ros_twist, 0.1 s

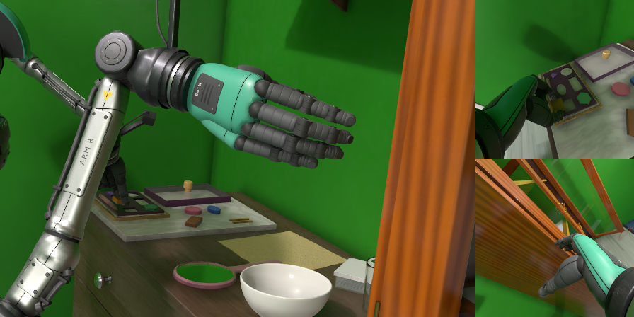R 487 -360 1190, 98 5 -18, 4 -100 -3, 96, tips 15 -12 123, 21 106 124, 4 106 125, -13 107 122, -28 104 102. L 318 500 839, 35 12 -93, 33 -94 0, 15, tips 15 -26 124, 15 -67 125, 6 -44 67, -10 -41 60, -21 -41 55. Base. Camera 260 -1123 1312, 18 96 -22, 98 -16 10

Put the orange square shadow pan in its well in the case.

right_twist: {linear: {x: 0.000, y: 0.000, z: 0.000}, angular: {x: 0.00, y: 0.00, z: 0.00}}
right_gripper: {position: 0.096}
right_thumb: {thumb_x: 0.000, thumb_y: 0.000, thumb_z: 0.000}
right_index: {index_x: 0.000, index_y: 0.000, index_z: 0.000}
right_middle: {middle_x: 0.000, middle_y: 0.000, middle_z: 0.000}
right_ring: {ring_x: 0.000, ring_y: 0.000, ring_z: 0.000}
right_little: {little_x: 0.000, little_y: 0.000, little_z: 0.000}
left_twist: {linear: {x: 0.046, y: 0.015, z: -0.016}, angular: {x: 0.00, y: 0.00, z: 0.04}}
left_gripper: {position: 0.000}
left_thumb: {thumb_x: 0.000, thumb_y: 0.000, thumb_z: 0.000}
left_index: {index_x: 0.000, index_y: 0.000, index_z: 0.000}
left_middle: {middle_x: 0.000, middle_y: 0.000, middle_z: 0.000}
left_ring: {ring_x: 0.000, ring_y: 0.000, ring_z: 0.000}
left_little: {little_x: 0.000, little_y: 0.000, little_z: 0.000}
cmd_vel: {linear: {x: 0.000, y: 0.000}, angular: {z: 0.00}}
